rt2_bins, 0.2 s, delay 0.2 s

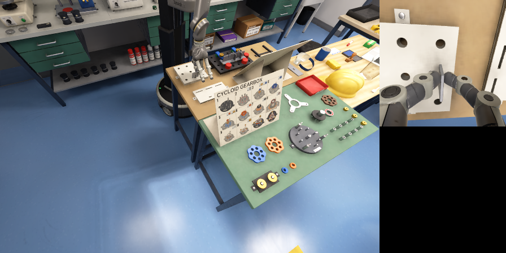R 393 -326 889, 10 -5 -99, 89 -45 11, 1, tips 0 -14 176, 30 125 157, 0 10 179, -30 124 157. Base. Camera 852 -1098 1588, -29 45 -84, 81 59 4

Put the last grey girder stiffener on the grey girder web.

0 128 128 131 128 128 128 255 128 130 127 128 125 131 128 126 126 128 124 131 128 128 128
